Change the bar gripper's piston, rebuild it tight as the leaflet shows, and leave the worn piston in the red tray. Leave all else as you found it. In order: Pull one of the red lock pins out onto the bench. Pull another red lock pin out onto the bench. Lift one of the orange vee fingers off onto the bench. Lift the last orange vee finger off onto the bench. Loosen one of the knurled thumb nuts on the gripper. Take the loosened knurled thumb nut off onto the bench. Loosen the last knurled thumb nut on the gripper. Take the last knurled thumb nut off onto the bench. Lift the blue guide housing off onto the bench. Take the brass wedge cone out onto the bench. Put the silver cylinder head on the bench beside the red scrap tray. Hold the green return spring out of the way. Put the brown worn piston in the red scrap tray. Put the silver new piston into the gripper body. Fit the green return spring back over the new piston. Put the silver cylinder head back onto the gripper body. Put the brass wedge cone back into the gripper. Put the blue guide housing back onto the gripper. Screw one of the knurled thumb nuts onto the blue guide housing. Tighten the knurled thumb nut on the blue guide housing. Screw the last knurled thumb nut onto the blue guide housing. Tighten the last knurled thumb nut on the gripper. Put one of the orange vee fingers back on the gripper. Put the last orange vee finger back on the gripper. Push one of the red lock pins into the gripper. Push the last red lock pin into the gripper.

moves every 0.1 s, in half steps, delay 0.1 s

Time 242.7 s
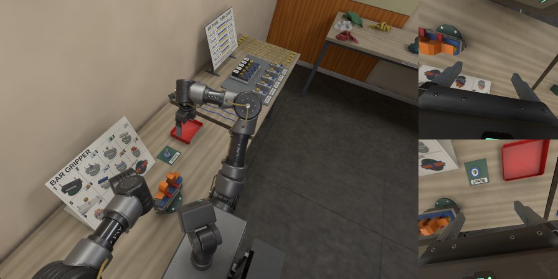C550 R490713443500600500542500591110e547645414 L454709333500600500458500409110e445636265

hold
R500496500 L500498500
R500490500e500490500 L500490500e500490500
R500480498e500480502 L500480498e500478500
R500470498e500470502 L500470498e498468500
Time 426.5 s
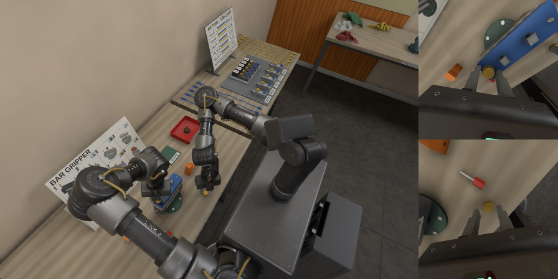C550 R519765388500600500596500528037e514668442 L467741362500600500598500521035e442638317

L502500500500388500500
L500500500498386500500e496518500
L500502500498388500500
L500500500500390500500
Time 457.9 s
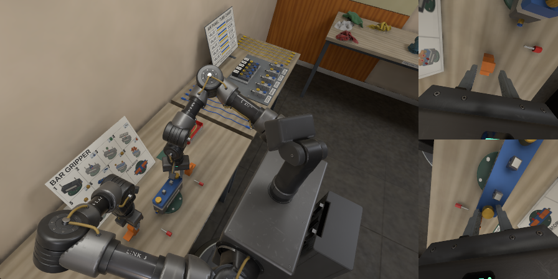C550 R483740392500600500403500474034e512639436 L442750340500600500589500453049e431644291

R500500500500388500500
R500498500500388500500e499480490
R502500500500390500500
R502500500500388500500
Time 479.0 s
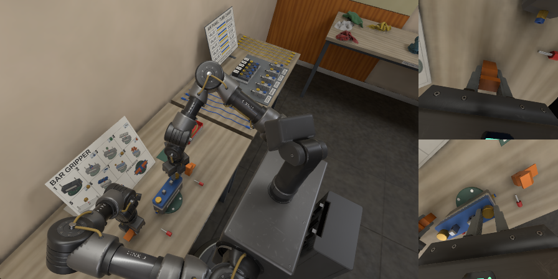C550 R483741393500600500578500562025e511630429 L442766340500600500588500453030e430659293

R500500498500618500500
R500500498498618500500
R500500498498620500500e503516514
R500500498500620500500
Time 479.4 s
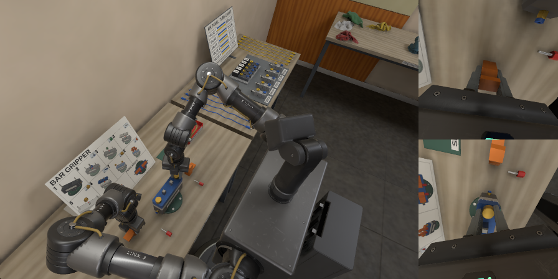C550 R483741393500600500598500480025e512634432 L442766340500600500588500453030e430659293

R500500498500620500500
R500500498500618500500
R500500498500618500500e501516508
R500500498500618500500
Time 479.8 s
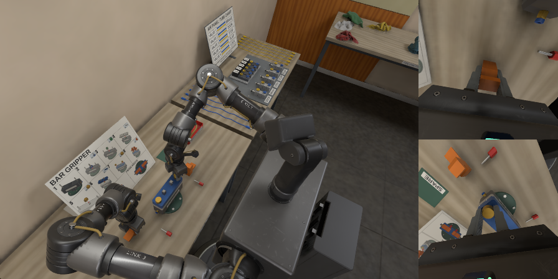C550 R483741393500600500547500412025e512637435 L442766340500600499588500453030e430659294

R500500498500618500500
R500500500500618500500
R500500500500618500500e503514510
R500500500500620500500
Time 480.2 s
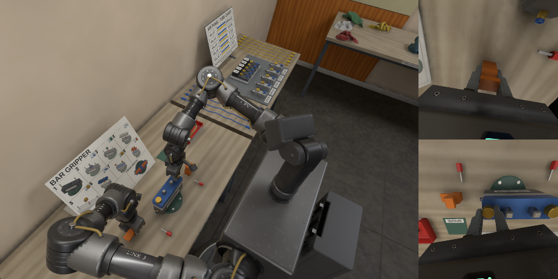C550 R483741393500600500472500404025e512641437 L442766340500600499588500453030e430659294

R500500500500620500500
R500500500500618500500
R500500500500618500500e500516504
R500500500500618500500
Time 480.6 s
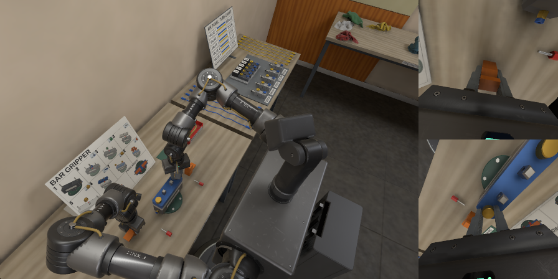C550 R483741392500600500404500471025e513645439 L442766340500600499588500453030e430659294

R500500500500614500500
R500500500500596500500e500500500
R500500500500572500500e497480490
R500500500500562500500
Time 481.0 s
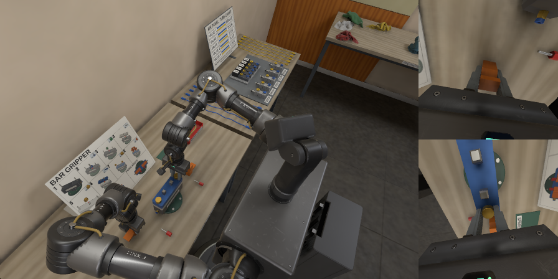C550 R483741392500600500413500549025e513647439 L442766340500600499588500453030e430659294

R500500500500560500500
R500500500500492500500
hold
hold
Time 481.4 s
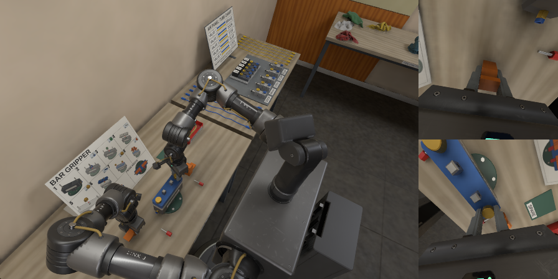C550 R483741392500600500434500575025e513646439 L442766340500600499588500453030e430659294

hold
hold
R500500500500498500511
hold
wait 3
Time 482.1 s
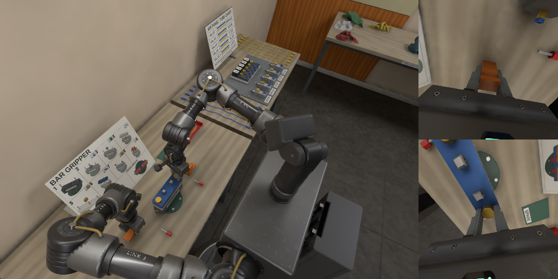C550 R483741393500600500424500565025e513646439 L442766340500600500588500453030e430659294

hold
R500498500 L500498500
R500488500 L500484500
R500476500 L500462502
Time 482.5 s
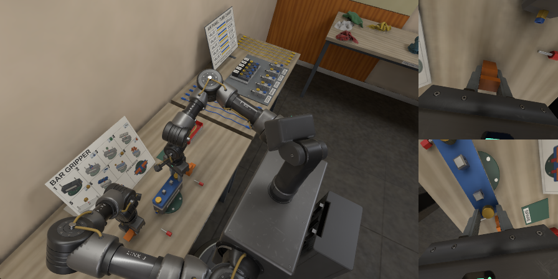C550 R483741393500600500423500564036e513646439 L442766340500600499588500453030e430659294

R502468504 L507430508
R507468510500500500503 L515408513
R516478523500496500500 L526396528
R523496541500492500506e528488530 L539400541
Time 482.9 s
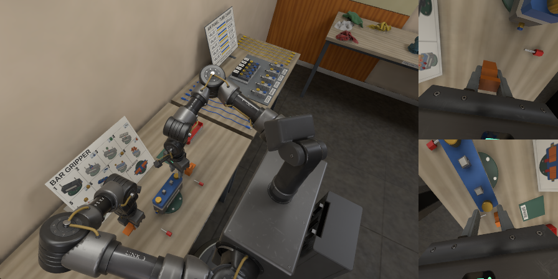C550 R484735394500600500423500564039e515642440 L444750342500600500588500453030e430650292

R530514560500486500500 L550410555
R537530572500482500504 L560420564
R537540570500482500500 L569436572500502500500e541452569
R534544564500484500500 L571450575e545462577
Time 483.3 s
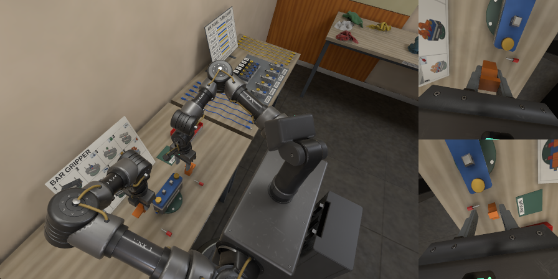C550 R491739407500600500417500555048e522642449 L455731354500600500588500453030e435636301

R527542550500486500500 L569468574e545478577
R518536535500490500500 L563486566
R509528519 L545502547
R505520508 L528512526
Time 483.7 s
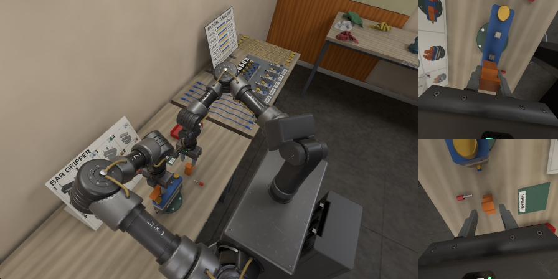C550 R496747417500600499412500547048e530649457 L470726369500600499588500452030e445631317

R502512502 L513514511
R500508500 L502510502
L498504500
L500502500
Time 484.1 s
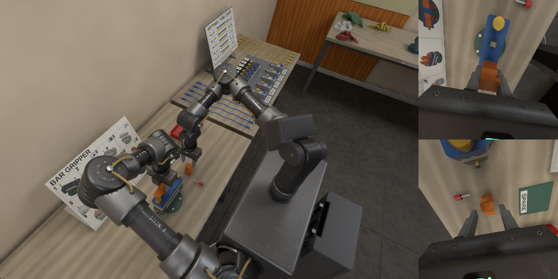C550 R496750417500600500412500547048e531651458 L472729372500600500588500452030e447633322

R502500500
hold
L500498498
hold
R500502500 L500500498
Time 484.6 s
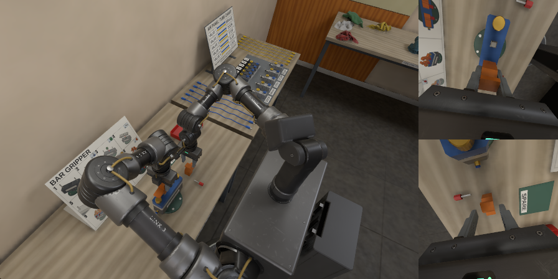C550 R496750417500600500412500547048e531651458 L472729372500600500588500452030e447634322

R500506500 L500504498
R502510498502500500500 L500508498
R502510498 L500510500
R500510500 L500510500
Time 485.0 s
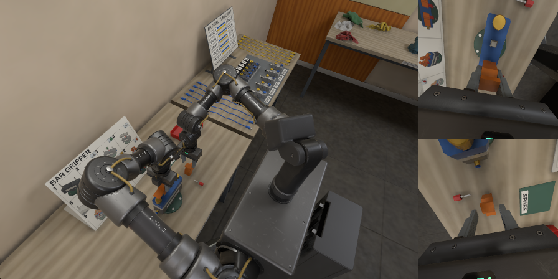C550 R496751417500600500412500547048e530652458 L472730371500600500588500452030e447634322

R500510500 L500510500
R502512500 L500508500
R500512500 L500508500
R500512500 L500510500
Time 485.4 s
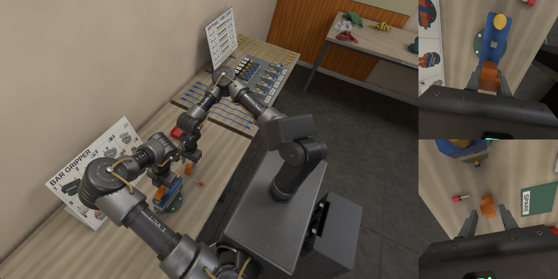C550 R496754417500600501412500547048e530654458 L472732372500600500588500452030e446636323

R500510498 L500510500
R500510498 L500510500
R500510500 L500510500
R500512500 L500510500
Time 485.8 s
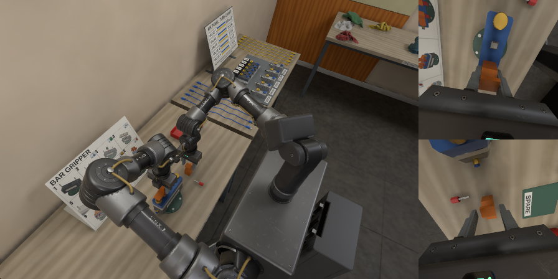C550 R496756417500600501412500547048e529656457 L472735372500600500588500452030e446638323

R500512500 L500508500
R500510500 L500504500
R500510500e496502496 L500502500
R500512500
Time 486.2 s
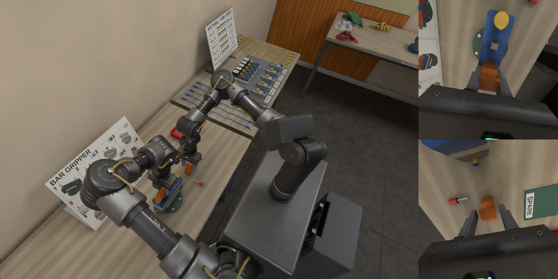C550 R496759417500600500412500547048e529658457 L472737372500600500588500452030e446639324

R500510500
R500510500
R500512500
R500512498
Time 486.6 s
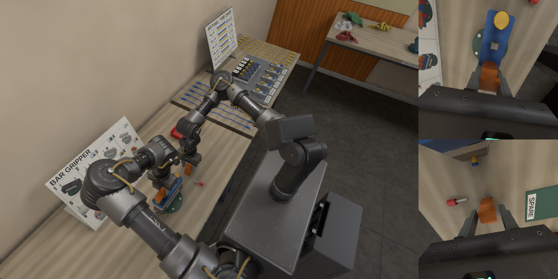C550 R496761417500600501412500547048e528659457 L472737372500600500588500452030e446639324

R500512498
R500510500
R500510502
R500510500
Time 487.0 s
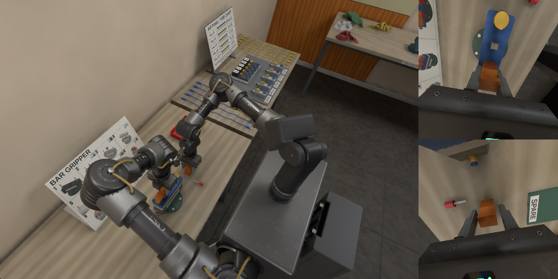C550 R496764417500600500412500547048e528661457 L472737372500600500588500452030e446639324

R500510500
R500508500
hold
hold
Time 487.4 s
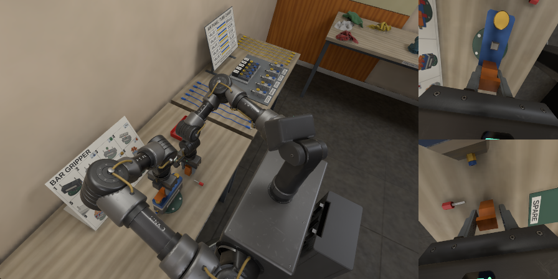C550 R496766417500600500412500547048e528663457 L472737372500600500588500452030e446639324

R500500500500502500474
hold
R500500500500500500500
hold
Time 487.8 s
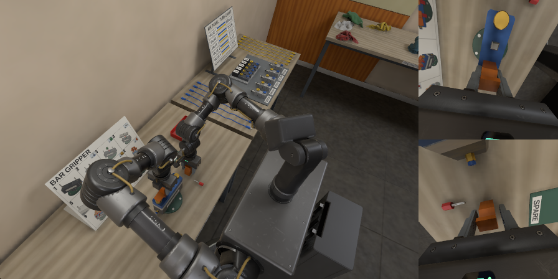C550 R496766417500600500412500548048e528663457 L472737372500600500588500452030e446639324

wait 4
L500500500500500500518
hold
hold
hold
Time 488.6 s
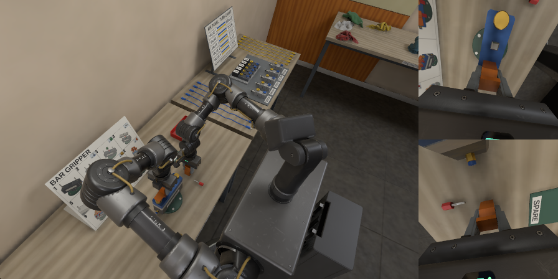C550 R496766417500600500412500548030e528663457 L472737372500600500588500452033e446639324

hold
hold
R500494500 L500492498
R500482500 L500474498
R500464498 L500454500
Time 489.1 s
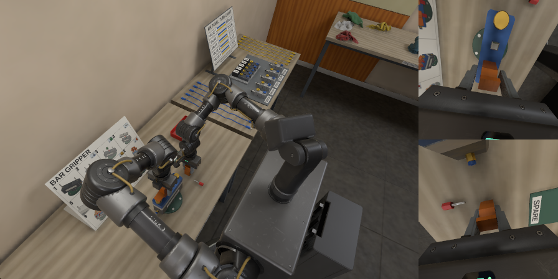C550 R496766417500600500412500548030e528663457 L472736372500600500588500452048e446639323

R500444496 L502440500
R497426492e502442498 L502434498
R495416488e499434492 L501438492500498500500
R491410479e499432490 L505456482500488500500
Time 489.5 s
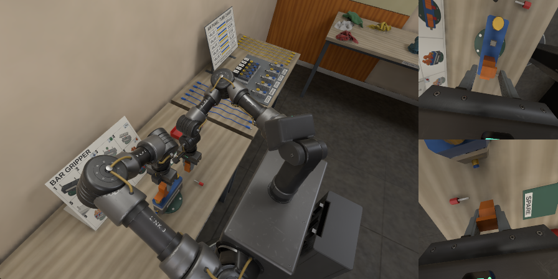C550 R496755417500600500412500548030e529655457 L472724372500600500588500452048e447631321

R486412471e493436480 L508490463500472500500
R479418461e484440471 L511526449500450500495
R473428450e476446464 L514558435500424498500
R466440438e465456452 L517580429500404498490
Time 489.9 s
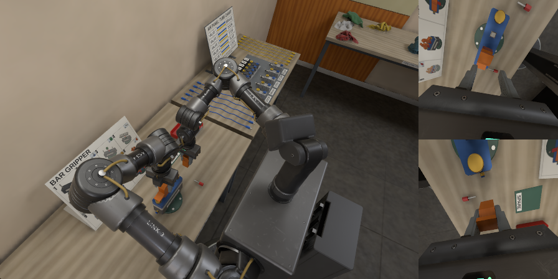C550 R493736411500600501412500548030e528641453 L473721365499600500596501472048e445629316

R461452428e456466445 L517592427500396500500e469572484
R461468426e454478441 L515596431500396500496e475576488
R461484426e452490439 L516596437500396500500
R465498432e456502443 L514596443500402500500
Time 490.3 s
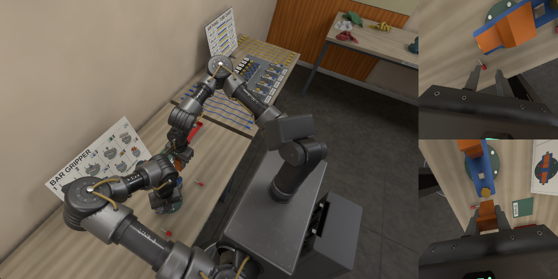C550 R485726397500600501412500548030e519633442 L477740350500600500590500543034e438644312

R472508446e465508454 L513588449500422500500
R479512463e476510470 L511576459500446500500
R489510479e485508483 L506552476500474500500
R495510490e491508493 L503534488
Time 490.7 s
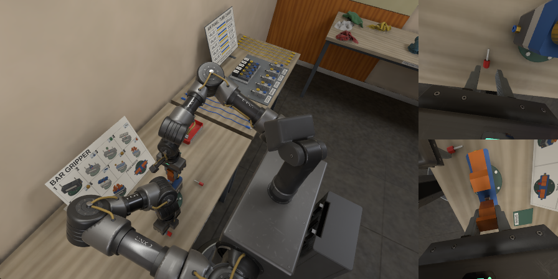C550 R479727385500600501412500548030e511634431 L479759339500600500551500586034e435662309

R500508498e498504500 L502518496
R500506500 L502510498
L500502500500500500500
L500500500
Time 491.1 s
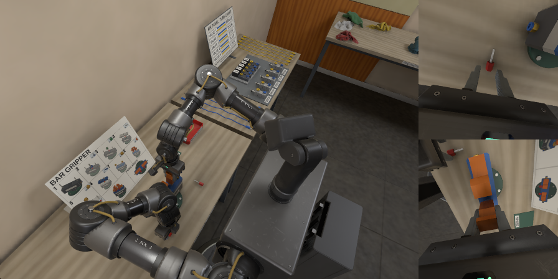C550 R478729383500600500412500548030e509636430 L480764337500600500548500587034e435667308

hold
hold
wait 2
R500502500 L502504500
R500506500 L502508500
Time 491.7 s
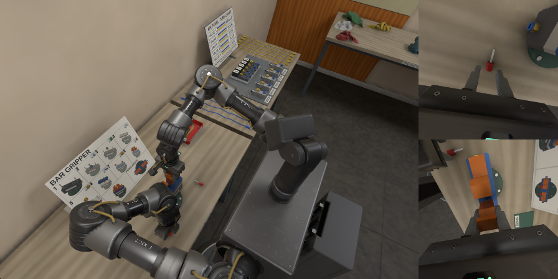C550 R478729383500600500412500548030e509636430 L480764337500600500548500588034e435667308

R502510500 L502510502
R502510500 L502510504
R500510500 L502510502
R500510500 L500510502
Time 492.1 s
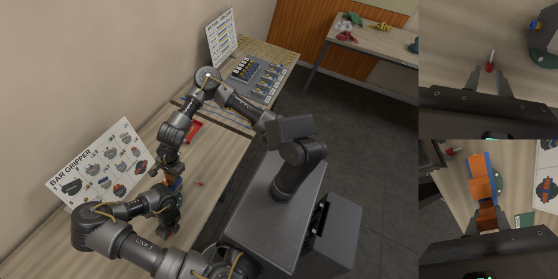C550 R478731384500600500412500548030e509637430 L480766337500600500548500588034e435669308

R500508500 L500508502
R500508500 L502508500
R500510500 L502510500
R500510498 L500510500
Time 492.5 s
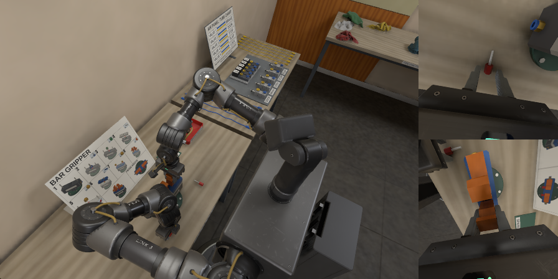C550 R478733384500600500412500548030e508639430 L480768338500600500548500587034e435670309

R500508498 L500510500
R500508500 L500508498500500500477
R500508500 L500506500
R502508500 L500502500
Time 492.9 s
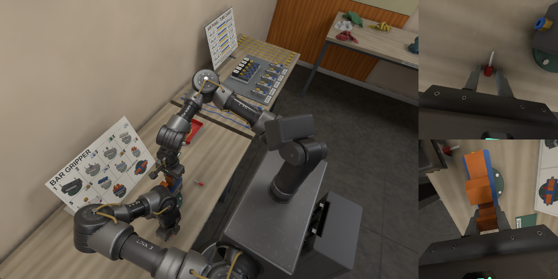C550 R478735384500600500412500548030e508641430 L480770338500600500548500588034e435672308

hold
R500500500
R500500500
L500500500500500500493
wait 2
R500502500498500502518
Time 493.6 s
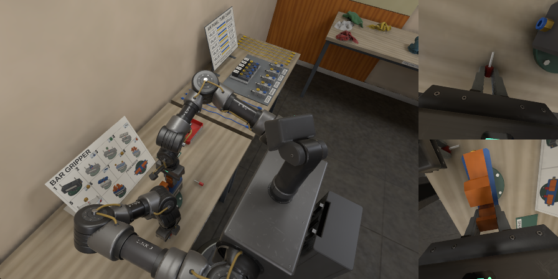C550 R478737383500600500412500548030e508642430 L480771338500600500548500587017e435673308

hold
R500502500500500500500
hold
R500490500
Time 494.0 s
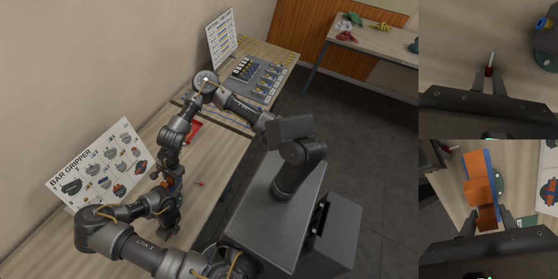C550 R478737384500600500412500548048e508642431 L480771338500600500548500587017e435673308

R502472500
R502452500 L500494500
R500438500 L502484500
R504436502500498500500 L504472504
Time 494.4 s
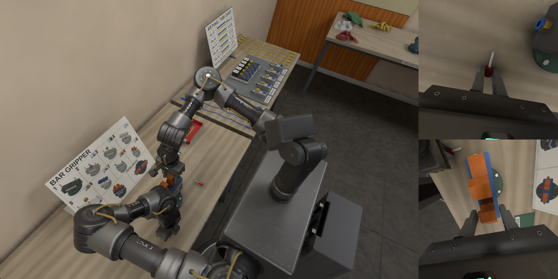C550 R478730384500600500412500548048e509638431 L480770338500600500548500588017e435672308

R510440503e520452503 L507462512
R527458512500484500500 L514452523
R554486526500460500500 L521442537
R577518537500436498494 L525440546
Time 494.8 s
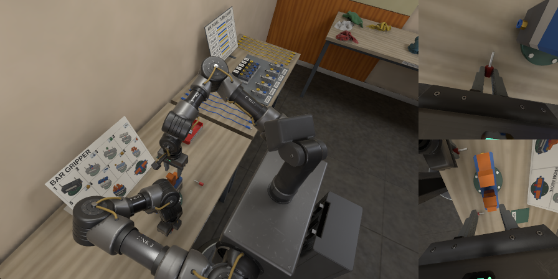C550 R482719385499600500408499540048e514629432 L482761341500600500548500587017e436666311

R587548544500414498500 L528440552
R585568542500402500490 L526444554
R579582537500402500500e521554549 L524448555500498500500
R570594531500400500496e513568537 L519452551
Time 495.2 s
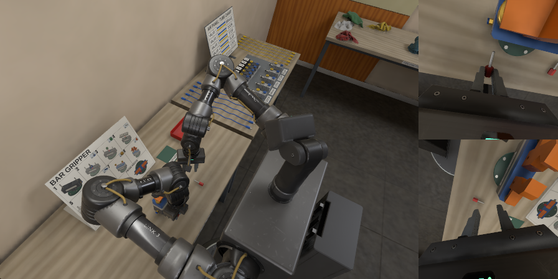C550 R500730394499600500403499477038e521634444 L488748352500600500548500588017e441655321

R560602528500400500500 L513460545e526456528
R546602521500410500500 L502472536e521456519
R531600516502428500500 L492484527e515466509
R519586509502454500500 L485494517e506480502
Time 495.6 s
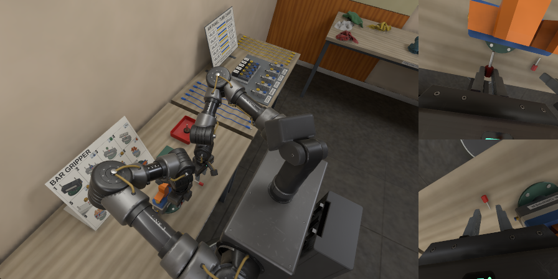C550 R511749399500600499434499425034e523651451 L490741360500600500548500588017e447646327

R510562503500478500500 L487498509
R504536500 L488498505
R502520500 L492500503
R500510500 L496500502
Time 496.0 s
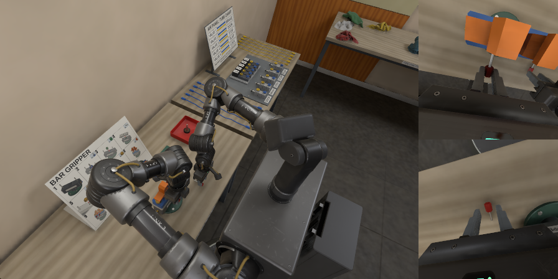C550 R514764400500600500452500412034e523664453 L487740363500600500548500588017e447643327

hold
hold
hold
R500502500 L498500500
R500506500 L494500502
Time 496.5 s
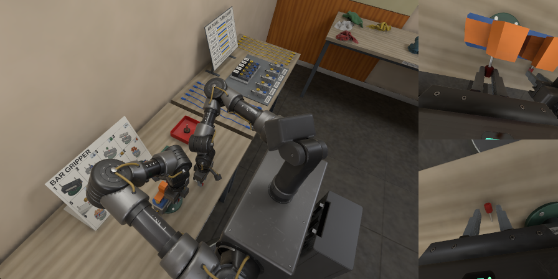C550 R514764400500600500452500412034e523665453 L487740363500600500548500588017e447643327

R500508500 L492500505
R500510500 L490500505
R500510500 L490500505
R500510500 L492500505
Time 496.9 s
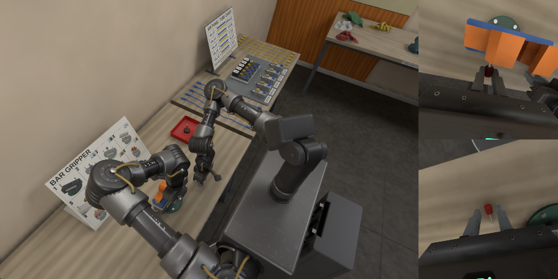C550 R514766400500600500452500412034e523666453 L485741364500600500548500588017e447643326

R500508500 L492500505
R500508500 L490500505
R500510500 L490498505
R500510500 L492498505
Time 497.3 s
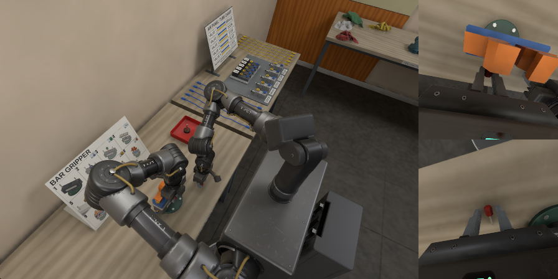C550 R514768401500600500452500412034e524668453 L483741366500600500548500588017e446643326

R500510500 L490500505
R500508500 L490500505
R500506500500500500477 L490500505
L490500505
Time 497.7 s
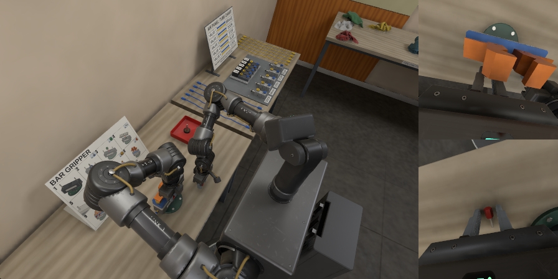C550 R514770401500600500452500412034e524670452 L481741366500600500548500588017e446643325

L492500505
R500500498 L492498505
L490498505
R500500500500500500493 L490500505
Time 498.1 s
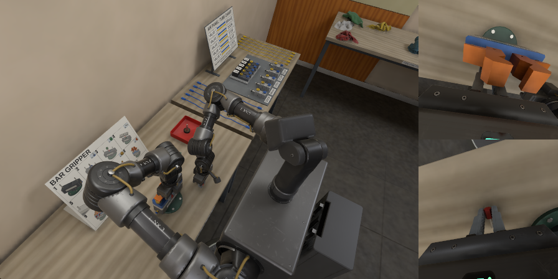C550 R514771401500600500452500412017e524670452 L479740368500600500548500588017e446643325

R500500500
L498500502
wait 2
L498500500500500502517
hold
